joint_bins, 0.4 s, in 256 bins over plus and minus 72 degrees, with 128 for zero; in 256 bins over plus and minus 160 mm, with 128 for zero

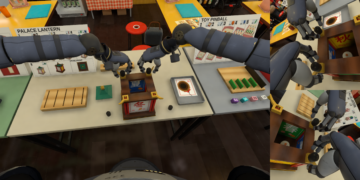R joints 83 36 -93 87 105 -51 -36, 556 -70 219, 0 -1 -100, 19 98 -1, 37, tips 14 21 124, 24 73 125, 6 73 125, -10 41 64, -21 38 58. L joints 90 38 -104 101 81 -40 9, 539 59 218, 0 0 -100, -55 84 1, 37, tips 15 -21 124, 24 -73 126, 6 -73 125, -10 -40 66, -21 -40 59. Torso joints 795. Base. Head 0 56. Camera 121 -1 694, 56 0 -83, 0 -100 0

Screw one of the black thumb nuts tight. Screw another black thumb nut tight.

121 109 144 93 145 80 55 99 128 128 128 128 128 128 128 128 128 128 127 130 128 129 128 106 122 154 142 70 79 213 100 128 128 128 128 128 128 128 128 128 128 128 128 128 129 129 129 128 128 128 128 128
